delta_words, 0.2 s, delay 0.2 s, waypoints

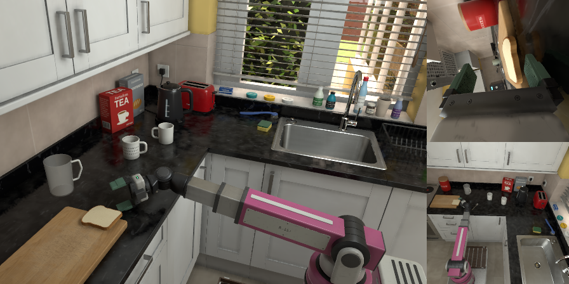R -302 753 1024, -85 17 -49, 14 98 10, 94. Camera 822, 3 45 90, 100 -6 0

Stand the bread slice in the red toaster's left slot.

R down 4 away 1 tipaway 0
